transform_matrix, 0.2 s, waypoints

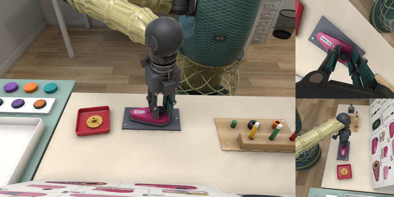R 728 -221 854, 0 0 -100, -50 86 0, 33. Camera 1164 -184 1311, -71 -12 -69, -17 99 -1
matrix: -0.864 -0.503 -0.004 0.728 -0.503 0.864 0.001 -0.221 0.003 0.003 -1.000 0.854; gripper: 0.033

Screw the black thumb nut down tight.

matrix: -0.865 -0.502 -0.004 0.728 -0.502 0.865 0.001 -0.221 0.003 0.003 -1.000 0.854; gripper: 0.000
